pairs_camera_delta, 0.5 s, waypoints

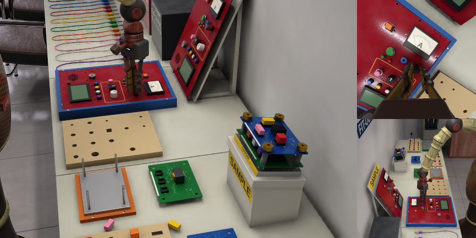R -147 -111 1756, -1 84 54, 76 36 -54, 16. Base. Camera 1744, 1 -84 -54

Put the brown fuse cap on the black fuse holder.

position x=+0 y=+1 z=+1 rotation rx=-1.1 ry=+51.0 rz=+32.7 grip=-16 | base forward=+1 left=+0 turn_left=+0.0
